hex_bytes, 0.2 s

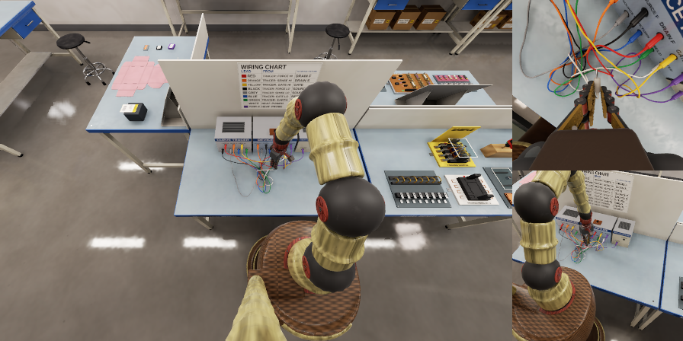R 115 954 518, -3 100 2, 65 0 76, 11. Base. Head 0 63. Camera 1086, 0 89 45, 100 0 0

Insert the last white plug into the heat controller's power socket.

6B79F37F87F2813A52FFD800800800800800
